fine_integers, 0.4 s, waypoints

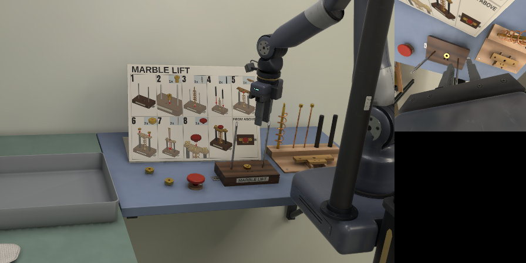R 387 173 169, 0 0 -100, 58 -81 0, 32. Base. Camera -1137 889 805, 87 -30 -38, -29 -95 9
38689,17314,16878,-29899,-9588,1,3221,0,0,0

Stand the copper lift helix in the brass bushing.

48617,5907,19764,-31205,-4051,-19,3221,-5,-16,-3
